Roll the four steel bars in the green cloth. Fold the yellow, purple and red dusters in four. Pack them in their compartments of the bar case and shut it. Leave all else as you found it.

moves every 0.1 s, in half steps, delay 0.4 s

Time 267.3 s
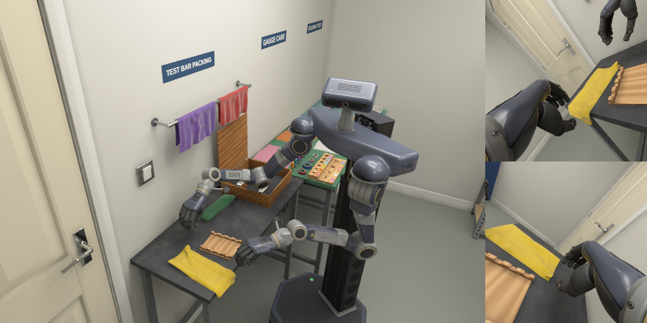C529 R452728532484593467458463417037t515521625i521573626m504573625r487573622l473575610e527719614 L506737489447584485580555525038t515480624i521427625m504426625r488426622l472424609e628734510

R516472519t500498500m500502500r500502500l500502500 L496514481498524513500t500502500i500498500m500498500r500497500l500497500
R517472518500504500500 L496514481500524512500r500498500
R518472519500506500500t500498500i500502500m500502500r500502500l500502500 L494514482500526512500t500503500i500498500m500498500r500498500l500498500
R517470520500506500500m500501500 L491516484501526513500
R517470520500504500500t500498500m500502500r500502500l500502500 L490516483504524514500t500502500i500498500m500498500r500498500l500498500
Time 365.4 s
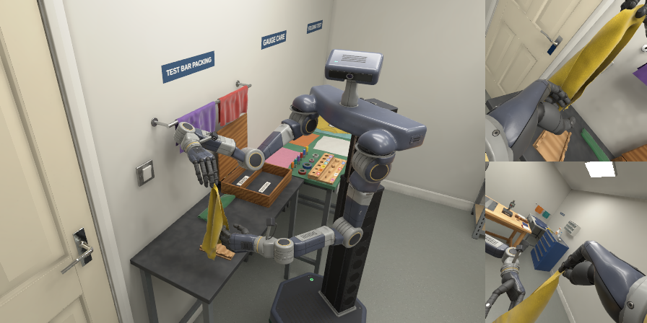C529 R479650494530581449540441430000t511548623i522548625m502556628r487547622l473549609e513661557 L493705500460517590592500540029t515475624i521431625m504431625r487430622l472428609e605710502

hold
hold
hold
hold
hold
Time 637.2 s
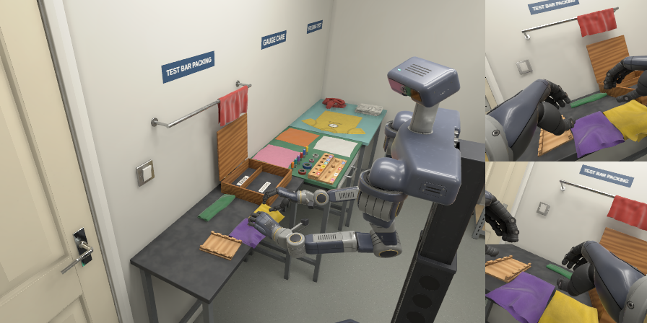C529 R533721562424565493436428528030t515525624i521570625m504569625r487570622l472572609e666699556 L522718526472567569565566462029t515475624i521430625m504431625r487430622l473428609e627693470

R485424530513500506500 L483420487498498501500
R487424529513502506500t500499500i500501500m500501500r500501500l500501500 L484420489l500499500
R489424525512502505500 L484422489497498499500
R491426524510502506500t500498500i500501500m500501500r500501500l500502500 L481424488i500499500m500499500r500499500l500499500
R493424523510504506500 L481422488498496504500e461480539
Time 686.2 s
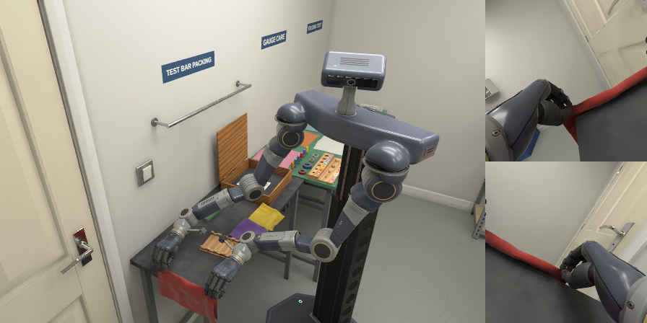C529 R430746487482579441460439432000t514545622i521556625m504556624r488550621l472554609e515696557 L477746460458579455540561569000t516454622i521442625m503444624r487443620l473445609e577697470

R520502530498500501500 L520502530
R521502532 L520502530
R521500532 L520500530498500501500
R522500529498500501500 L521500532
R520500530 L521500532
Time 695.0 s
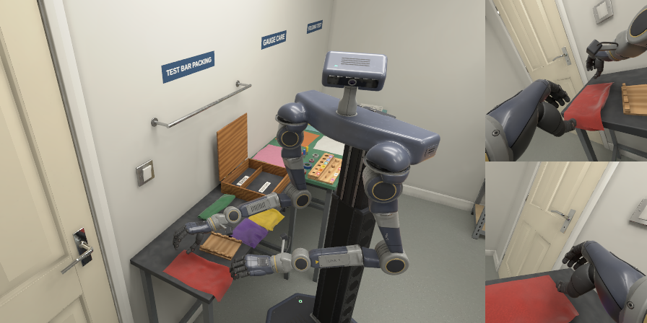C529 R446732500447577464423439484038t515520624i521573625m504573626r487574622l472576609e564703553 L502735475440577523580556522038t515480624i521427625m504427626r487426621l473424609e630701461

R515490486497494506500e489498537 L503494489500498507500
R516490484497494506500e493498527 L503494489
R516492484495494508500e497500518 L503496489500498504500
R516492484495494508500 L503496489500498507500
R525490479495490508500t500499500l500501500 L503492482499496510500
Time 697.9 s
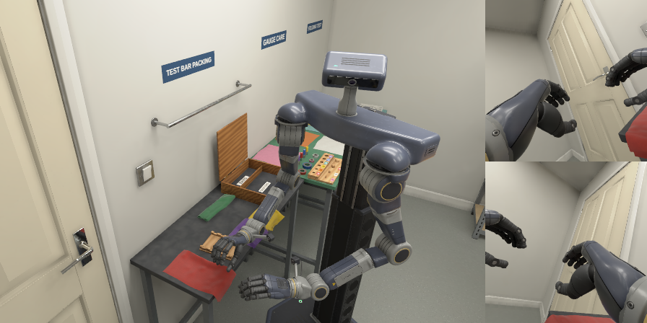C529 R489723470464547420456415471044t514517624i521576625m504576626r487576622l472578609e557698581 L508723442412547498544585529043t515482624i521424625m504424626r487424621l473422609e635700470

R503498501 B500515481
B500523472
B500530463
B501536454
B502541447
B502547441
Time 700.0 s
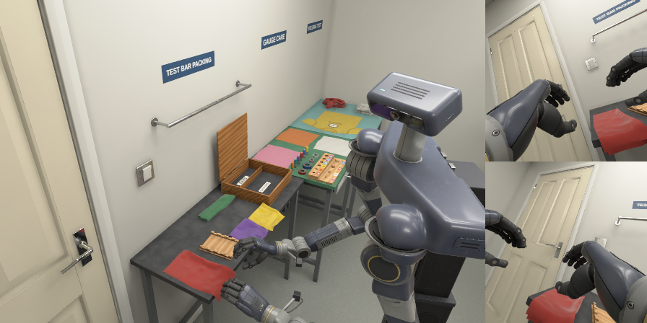C529 R505723476416547472448415513044t514517624i521576625m504576626r487576622l472578609e633698498 L497723442439547563552585487043t515482624i521424625m504424626r487424621l473422609e601700366

B500528464
B500521472
B500515481
B500508491
hold
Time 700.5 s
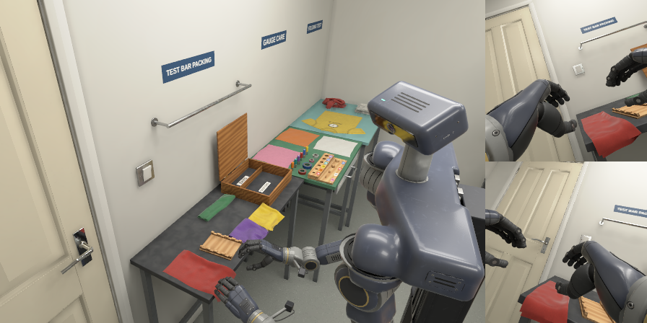C529 R508723475413547488452415522044t514517624i521576625m504576626r487576622l472578609e638698477 L494723444452547574548585478043t515482624i521424625m504424626r487424621l473422609e585700352

hold
hold
R503502501 L503502501
R501514497e500514500 L501514497e500514500
R501528497e500530500 L501528497e500530500
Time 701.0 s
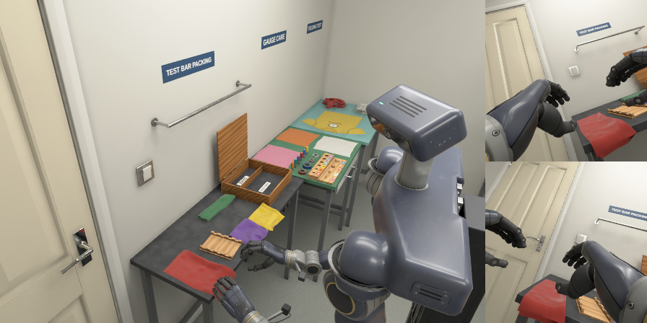C529 R509723475412547494453415525044t514517624i521576625m504576626r487576622l472578609e639698468 L493723444456547577547585475043t515482624i521424625m504424626r487424621l473422609e578700347

R502540499e500540500 L502540499e500540500
R503548501e497542499 L503548501e499542503
R502550499e497542499 L502548499e499542503
R502542499e498542501 L502542499e498542501
R501536497e500542500 L501538497e500542500
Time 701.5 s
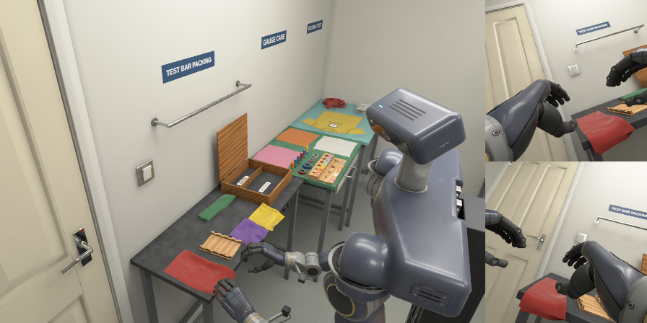C529 R509726475412547493453415525044t514517624i521576625m504576626r487576622l472578609e639702468 L493727444456547577547585475043t515482624i521424625m504424626r487424621l473422609e578703347

R502540499e500542500 L502540499e500542500
R502540499e500542500 L502540499e500542500
R502540499e500542500 L502540499e500542500
R502538499e500542500 L502538499e500542500
R502540499e500542500 L502540499e500542500
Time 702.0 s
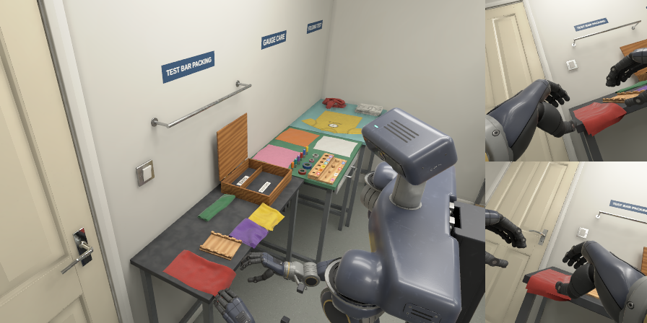C529 R509739475412547493453415525044t514517624i521576625m504576626r487576622l472578609e639713468 L493739445456547577547585475043t515482624i521424625m504424626r487424621l473422609e578714347

R502538499e500542500 L502538499e500542500
R502530499e503540501 L502530499e501540497
R502516499e503528501 L502518499e501528497
R502506499
hold
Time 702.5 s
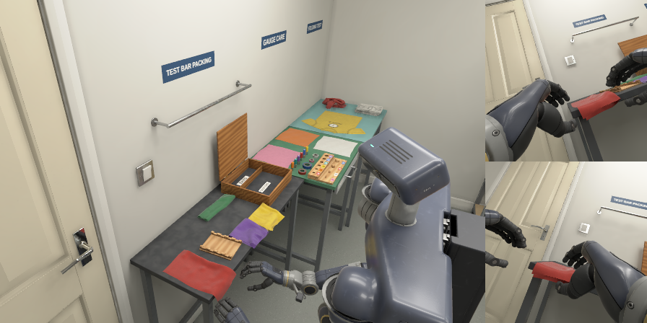C529 R509752475412547493453415525044t514517624i521576625m504576626r487576622l472578609e639727468 L493752445456547577547585475043t515482624i521424625m504424626r487424621l473422609e578728347

hold
hold
hold
R498500504t501499500i500501500m500501500r500501500l500501500 L499500505t500502500i500499500m500499500r500499500l500499500
R495498508501500502500t501497500i500503500m500503500r500503500l500503500 L495500512501500502500t500503500i500497500m500497500r500497500l500497500
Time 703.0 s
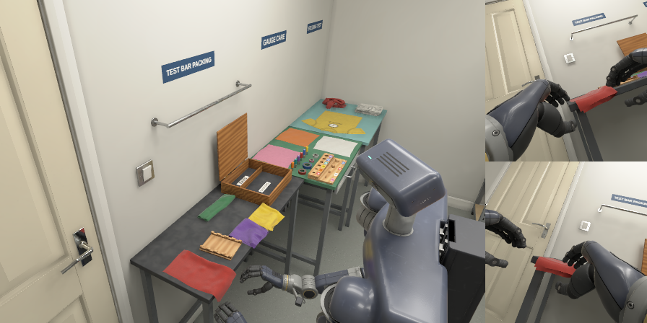C529 R509755475412547494453415525044t514517624i521576625m504576626r487576622l472578609e639730468 L493755445456547577547585475043t515482624i521424625m504424626r487424621l473422609e578732347

R492498510 L495502519
R488500512501502502500t500497500i500503500m500503499r500504500l500504500 L495502524501502502500t500504500i499496500m500497500r500496500l500496500
R486500515502502503500t500498500i500502500m500503499 L493502527502502503500
R485498518502502503500t500497500i500503500m500503500r501503500l500503500 L494502529502502503500t500504500i500497500m500497500r500497500l500497500
R485498518502502503500t500497500i500503500m500503500r501503500l500503500 L492502530502502503500i500497500r500497500l500498500
R485498518502502503500t500496500i500504500m500503500r500503500l500503500 L492502530502502503500t500503500i500497500m500497500r500497500l500497500
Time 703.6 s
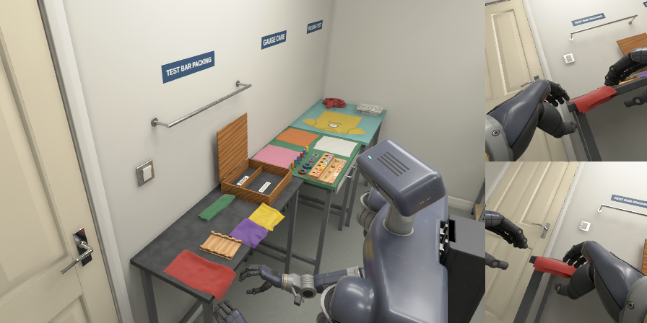C529 R508755476412546494454415525048t515515624i521578625m504578626r487579622l472581609e638731469 L492755447456546577546585475048t515484624i522422625m504421626r487421621l473419609e577732349

R485498518502502503500m500503500r500503500l501501500 L493502532t500503500i500497500m500497500r500497500
R485498518502502503500t500497500i500503500m500503500r500503500l501503500 L492504530501502502500t501503500i500497500m500496500r500497500l500497500
R486498515502502503500t500497500i500503500m500503500r500503500l501501501 L493502527502502503500t501503500l500499500
R488498514t500497500m500503500r500503500 L494502525t500503500i500497500m500497500r500497500
R493500511501502502500l500501500 L496500521501502502500t500502500i500498500l500499500
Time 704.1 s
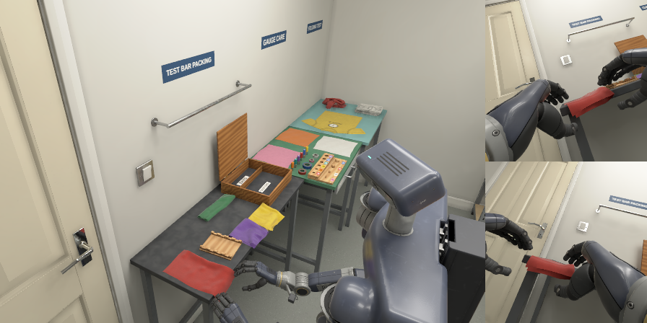C529 R504755481410544496456413524057t515511624i521583625m504583625r488583622l472586609e633733468 L490756455456544578543587476056t514489624i521417625m504418626r487417621l473415609e572735355

R490498511t500496500i500503500m500503500r500503500l500504499 L494500517t500503500i500497500m500497500r501497500
R470498520i500504500m500503500r500503500 L474502522t500504500i500497500m500497500r501497500l500498500
R453498527t500497500 L453500527t500503500l500497499
R459500522 L456500524l500497499
R476500514 L476498514
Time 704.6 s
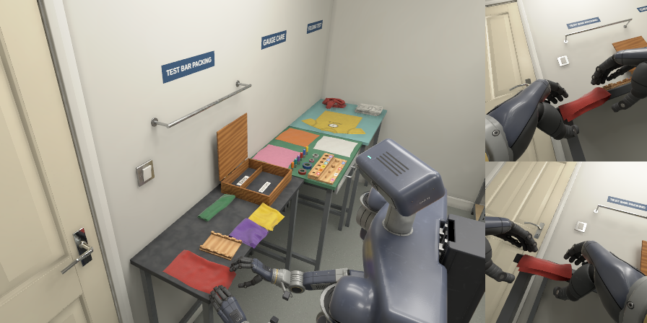C529 R500754486409542498459412524065t515507624i521586625m504587625r488588622l473588610e628734466 L488757463456542580541588476065t515493624i521413626m504413626r487412621l473412609e567736361

R489496509 L490496506
R496494505 L497494502
R500492500 L498492501
R503492498t500501500r500498500l499500500 L500492500t500499500r500503500l500502501
R509490492t500507500i499497500m500498500 L505490497t500493500i500502500m501502500r500506500l500505501
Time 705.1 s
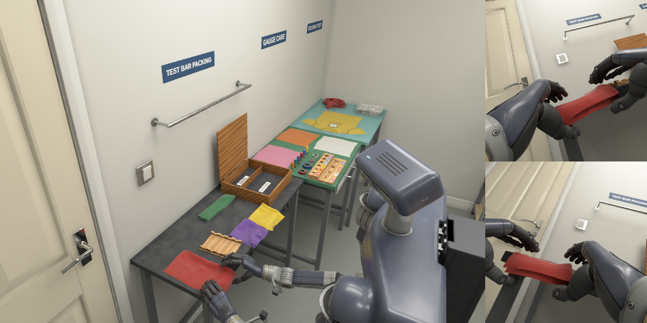C529 R490754491409542498459412524072t515504624i521590625m504590625r488590622l473590609e615736458 L479757469457542580541588476071t515496624i521410626m503410625r488410621l473409608e561736369

R519490489t500504500m500497500r500497500l500498500 L510488494t500496500i500503500m501503500r500503500l500503501
R519490489t500504500m500498500r500495500l500497500 L512488493501500502500t500496500i500502500m500501500r500503500l500503500
R512492493t500510500i500495500m500496500r500494500l500496500 L512490493t500491500i500505500m500504500r500504500l500504500
R504492495t501516499i500491500m500495500r500495500l499499499 L512490493t500499500i500501500m500501500
R502492496t500502500i500498500m500497500l499505498 L510490494t500494500i500503500m500503500l499502500
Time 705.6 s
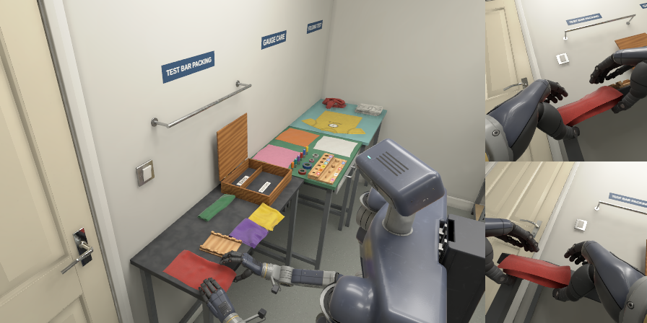C529 R490753491409542498459412524069t515505624i521590625m504590625r488589622l473589609e615736458 L478755469456542580541588476069t515495624i521411626m504410626r488412621l473410609e561736369

R503490498t499500500i500499500m500498500r500495500l499500498 L509488495t500501500i500503500m500503500
R503490498t499496500i500498500m500496500r500497500l499505498 L509490495t500497500i500502500m500501500r499502500l500502500
R503492498t500503500i500497500m500499500r500496500l499496498 L509488495t500491499i500505499m500503499r499503500l500503500
R503492498t501509499i500495500m500499500 L509488495t500496500i500505500m500505500r500504500l500504500
R505490497t500499500i501500500m500499500r500498500 L507486496t500499500i500505500r500503500
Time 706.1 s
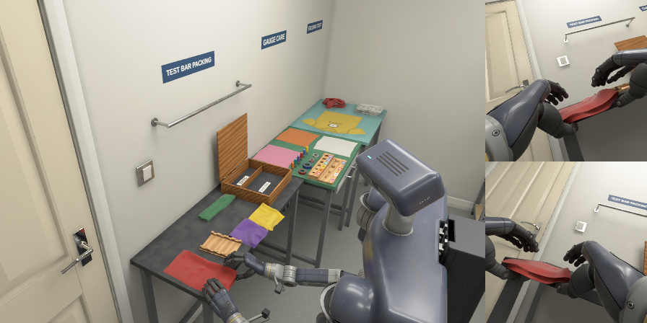C529 R493751490409542498459412524049t516519624i521581625m504584625r488582622l473582611e620736462 L481753468456541580541588477058t515488624i521415626m504414626r488418622l473416609e563736366

R505490497t500504500i500497500m500497500r500496500l500496500 L505486497t500500501i500505500m500505500r500504500l500504500
R503490498t500498501i500496500m500497500r500498500l500498500 L502486499t500499500i500504500m500505500
R502490499t500502500i500495500m500495500r500496500l500496500 L502488499t500496500i500502500m500501500r500505500l500504500
R502490499t500501500i500495500m500495500 L500486500t501489498i500505499m500503499r500505500l500504500
R500492500i500497500m500495500 L500488500t500499500i500501500m500501500
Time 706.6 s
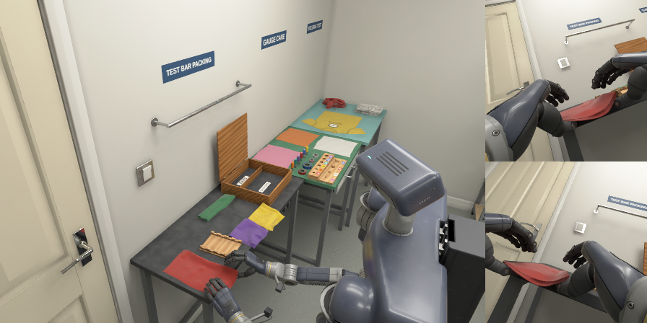C529 R494748489409542498459412524044t515521624i521578626m504582625r488578622l472579609e622736463 L483750467456541580541588476046t515482624i521422625m504420625r487422622l472420609e565736364

R500498500t500502500m499500500r500496500l500496500 Lt500494499i500504500m500504500r500504500l500504500
R501502497t500508499i500495499m500499500r500496500 Lt499504501i500500501r500499500l500499500
Rt500502500i500498500m500499500l500497500 L501500497t500496500i500502500m500501500r500502500l500502500
Rt500498500i500501500m500497500r500503500l500503500 Lt500504500i500499500m500501500r500498500l500498500
Rm500498500 L502500499r500498500
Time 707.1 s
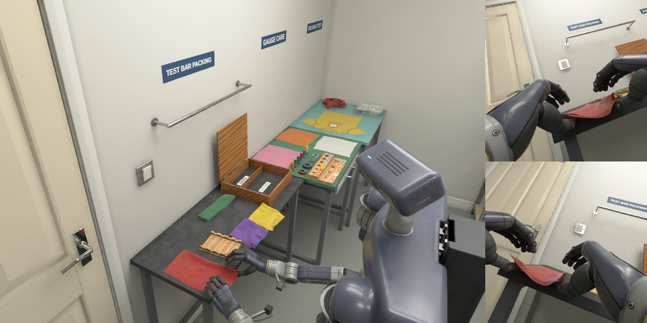C529 R494746490409542498459412524037t515521624i521572626m504574625r488573622l472575609e622735463 L483746467456541580541588476035t515476624i521427625m504425625r487429622l473426609e565736363

hold
hold
hold
R503500494r500497500l500497500 L502500499t500497500i500503500m500502500r500503500l500502500
R504500491t500505500i500497500m500499500r500494500l500494500 L502502496i500502500m500501500r500506500l500505500
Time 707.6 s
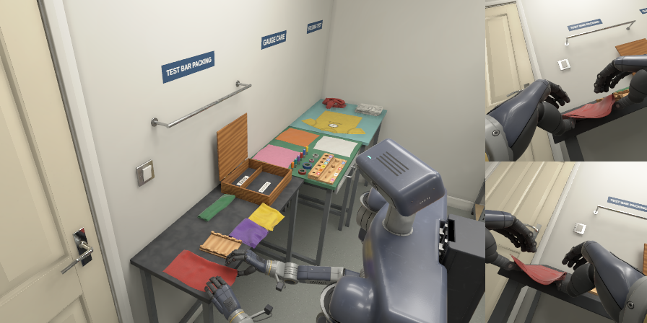C529 R494747489409542498459412524035t515522624i521572625m504572625r488572622l472574609e622735463 L483746467456541580541588477035t515478624i521428625m504427625r487428622l473426609e565736363

R503502494t500503500m500497500r500497500l501496500 L502502496i500502500m500503500r500503500l500503500
R502504496t500504500i500495500m500495500r500495500l501495500 L502504496t500497500i500504500m500505500r500505500l500505500
R502504496t500504500i500495500m500495500 L503504498i500504500
R503504498i500495500m500495500r500495500l500495500 L503504498t500497500i500505500m500505500r500505500l500505500
R505504497t500504500i500495500m500495500 L505504497t500497500i500505500m500505500
R505504497t500504500i500495500m500495500r500495500l500496500 L505504497t500493500i500505500m500505500r500505500l500505500
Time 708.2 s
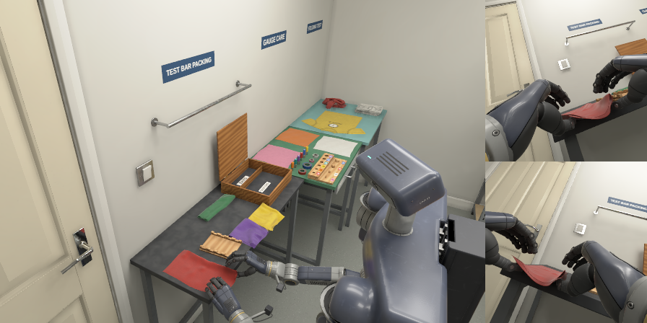C529 R494747488409542498459412523030t515524624i521569625m504570625r488569622l472570609e623735463 L483747466456541580541588477031t515476624i521430625m504430625r487431622l473429609e565736363

R503504498t500504500i500496500m500495500l500497500 L503504498t500497500i500505500m500504500
R503504498t500504500i500495500m500495500r500495500l500496500 L503504498t500497500i500505500m500505500r500505500l500505500
R503502498t500504500m500496500 L503502498t500497500i500504500
R505504497t500504500i500495500m500495500r500494500l500496500 L503504498i500505500m500505500r500505500l500505500
R505504497t500504500i500494500m500495500r500494500l500496500 L503504498t500497500i500505500m500505500r500505500l500505500
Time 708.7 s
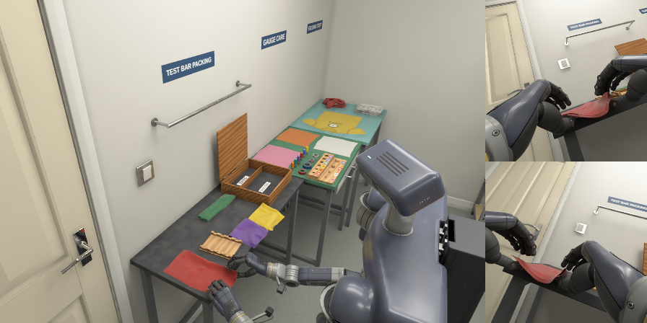C529 R495749488409542498459412524017t515530624i521562625m504562625r488562622l473564609e623735464 L484748466456541580541588477017t515470624i521438625m504438625r487438622l473436609e566736363

R503504498t500504500i500494500m500495500r500494500l500495500 L503504498t500497500i500505500m500505500r500505500l500506500
R503502498t500504500i500494500m500494500r500494500l500495500 L503504498t500496501i500506500m500505500r500506500l500506500
R502502496t500505500i500494499m500495500r500494500l500495500 L503502498i500506500m500505500r500506500l500506500
Rt500506500i500494498m500494500l500495500 Lt499495500i500506499m500505500r500505500l500505500
Rt500507499l500495500 Lt499493500m500505500
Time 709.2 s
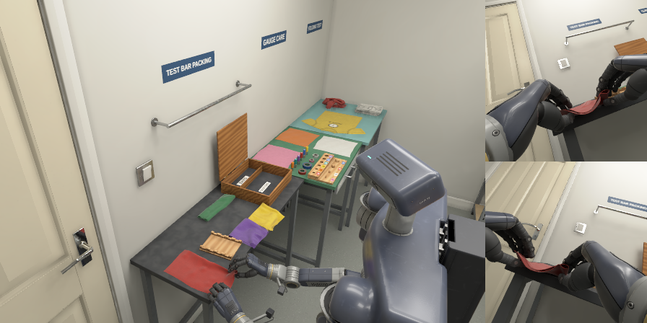C529 R495750487409542498459412524004t515536624i521554626m504555626r488554622l472558609e624735464 L484750466456541580541588477006t515466624i521445626m504445625r487445622l473443609e566736363

Rt500509497i499493498m500497498 Lt500492499
Rt501517494i499489496m501495497 Lt500492498m500503499
Rt502524490i498485494m501494496 Lt501483494i499508497m500506497
Rm501494497 Lt502476491i499512495m501508496
Lt502474490i498513495
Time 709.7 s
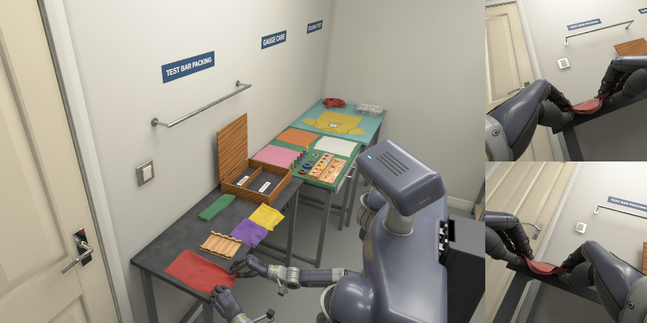C529 R496750487409542498459412524000t515537626i521551626m504549627r488547622l472551609e624735464 L485750465456541580541588477000t515464626i521450626m504451626r487452622l473451610e566736362

hold
Lm500508495
Li501513495
hold
hold
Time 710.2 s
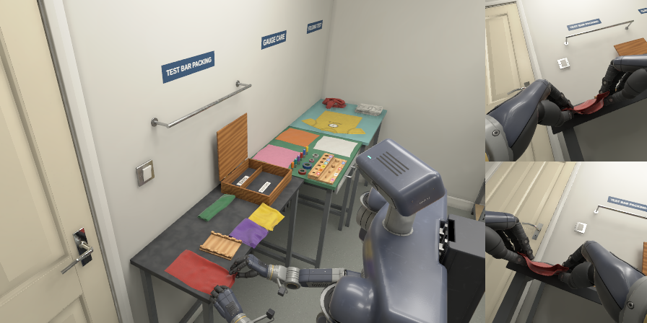C529 R496750487409542498459412524000t515537625i521550626m504548625r488547622l472549609e624735464 L485750465456541580541588477000t515463626i521450626m505451627r487453622l473451610e566736362

hold
hold
hold
hold
hold
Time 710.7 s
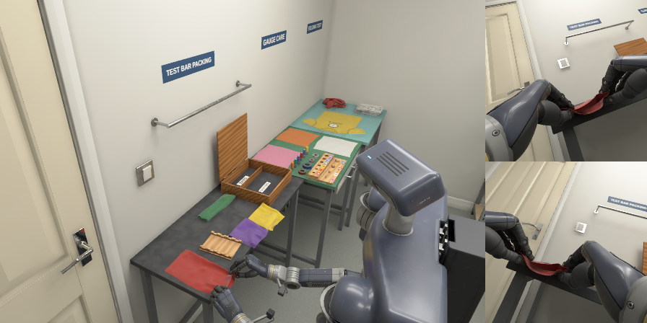C529 R496750487409542498459412524000t515537625i521550626m504548625r488547622l472549609e624735464 L485750465456541580541588477000t515462625i524451625m504452626r487453622l473451610e566736362

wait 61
Le494500494
R502498499
R504494500499500498500 L505494501498500497500
R507488500497500495500 L504488500496498493500
R508480502495500491500 L502480499495498491500
R510474501494500490500 L505476501494500490500
R512470500493500488500 L507472500493500488500
R512468497492500486500 L507468500492500486500
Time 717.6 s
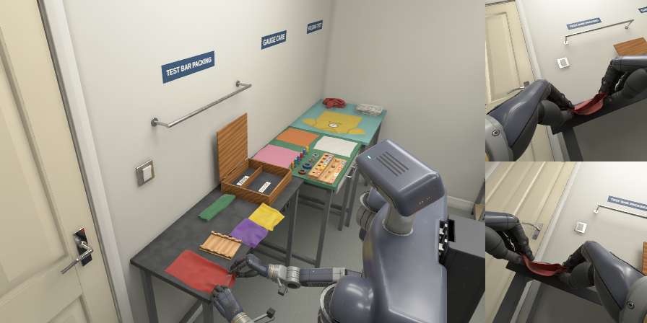C529 R496750487410543498458412524000t515537625i521550626m504548625r488547622l472549609e625735464 L485750466457543579542587476000t515462625i524451625m504452626r487453622l473451610e565736361

R510464497492500486500 L506464499491500484500
R508462498492500486500 L506462499491500484500
R506462499491500484500 L503462498492500486500
R505460497491500484500 L503460498492500486500
R505458497492500486500 L503458498492500486500
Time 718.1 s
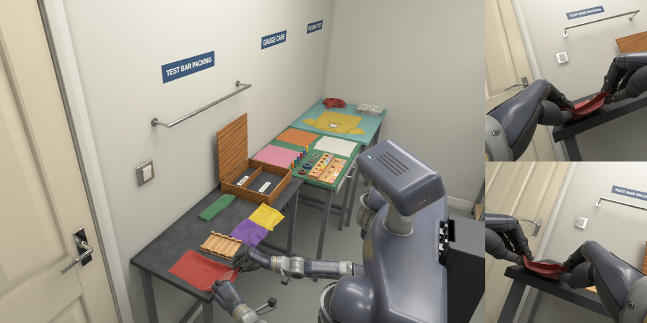C529 R499743487415552495449420530000t515537625i521550626m504548625r488547622l472549609e630733469 L486743466462553576552580470000t515462625i524451625m504452626r487453622l473451610e566736358

R505458497492500486500 L503456498492500486500
R503456498492500486500e489490544 L502456496491500484500
R503454498492500486500e484490540 L505454497491500484500
R503456498493500488500e481490539 L505456497492500486500e521502560
R503460498494500490500 L503460498493500488500
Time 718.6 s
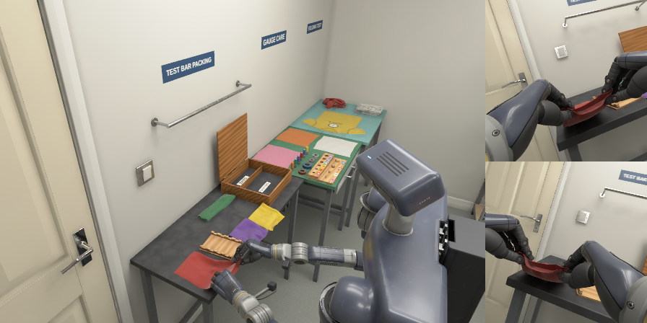C529 R500733487423563490438430536000t515537625i521550626m504548625r488547622l472549609e633730480 L487733465470564571563569465000t515462625i524451625m504452626r487453622l473451610e563736357

R502468496495500491500 L506470499495502491500
R501476497496500493500 L501474497496500493500
R501486497 L501486497
L501494497
hold
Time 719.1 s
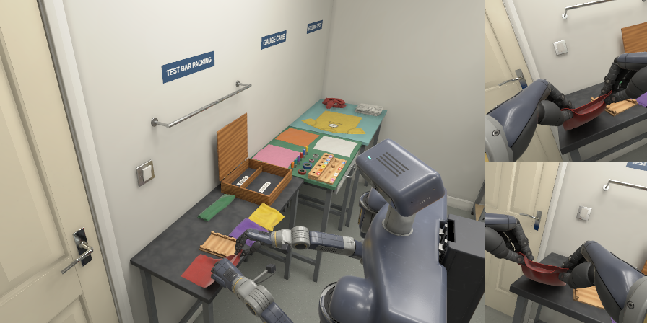C529 R501722486431571485430441540000t515537625i521550626m504548625r488547622l472549609e629727492 L488722465479572566571558460000t515462625i524451625m504452626r487453622l473451610e567736371

hold
hold
L502500499
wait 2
R502496499 L502496499
R502488499e497488502 L501488497e502488503
R501474497e498474501 L501474497e501474502
